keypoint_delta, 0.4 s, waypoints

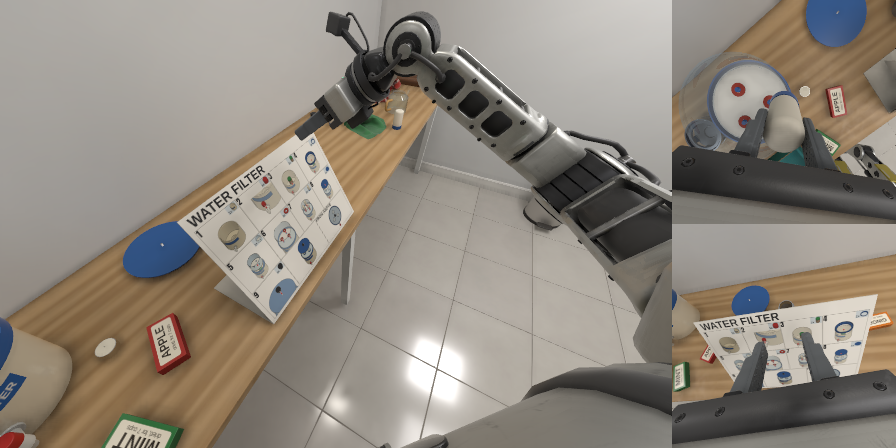R -48 210 446, -70 65 30, 39 0 92, 43. L -551 231 112, -7 97 25, 98 3 18, 41. Base. Camera 576, 0 73 69, 100 0 0

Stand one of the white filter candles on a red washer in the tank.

R500500500 L415506515466506458548510463
